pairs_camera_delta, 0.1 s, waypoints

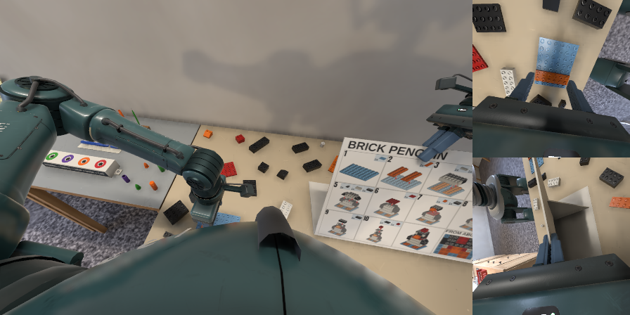R 438 -6 411, -54 76 36, 16 -33 93, 3. L -61 156 483, -1 64 76, -24 74 -63, 65. Base. Head 10 50. Camera 559, 0 -64 -77

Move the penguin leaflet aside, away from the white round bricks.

R: position x=+2 y=-12 z=-15 rotation rx=+0.3 ry=+0.3 rz=-0.1 grip=-3 | L: position x=+0 y=+0 z=+0 | base forward=-1 left=+0 turn_left=+0.0 | head pan=-0.4 tilt=-0.1
